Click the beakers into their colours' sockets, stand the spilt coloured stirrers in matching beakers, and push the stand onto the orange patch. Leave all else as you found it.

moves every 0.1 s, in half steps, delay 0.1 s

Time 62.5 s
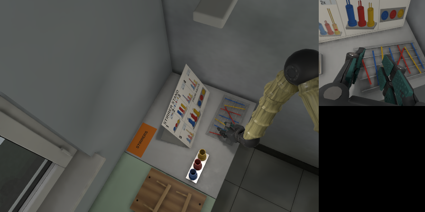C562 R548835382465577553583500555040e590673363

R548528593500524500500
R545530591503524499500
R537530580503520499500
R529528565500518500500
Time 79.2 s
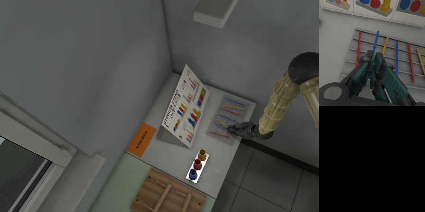C562 R558850384446576535554500584005e599687371

R497488489488512501500
R493476483480522503500
R488466476474534507500
R480456465466544509500
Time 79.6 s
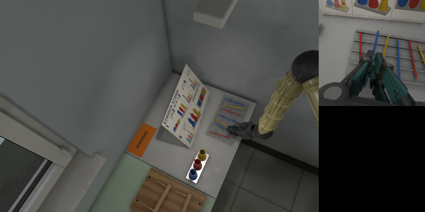C562 R557847381448579533564510576005e603681371

R474450455461550514500
R470448450460554515500
R469450448462556516500
R463450445462558516500
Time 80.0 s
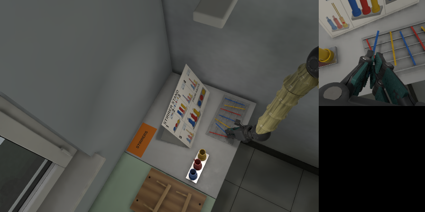C562 R552837372452583530584534541005e612673369

R460452443464558517500
R458452442465558515500
R458454442466558518500
R458456442467558519500
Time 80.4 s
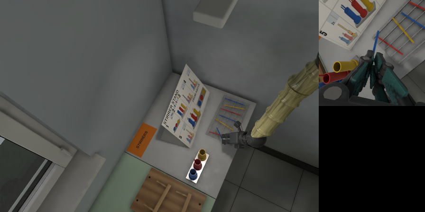C562 R544827361454584528588548497005e614669368

R455456443467556519500
R454458442467556521500
R452460441468558522500
R451464443468558522500
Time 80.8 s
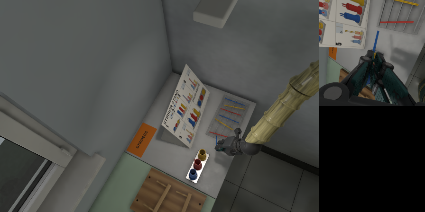C562 R534817347454585527565553445005e619671370

R450466444467558524500
R449468446469556524500
R449470446468556526500
R446474447467556528500
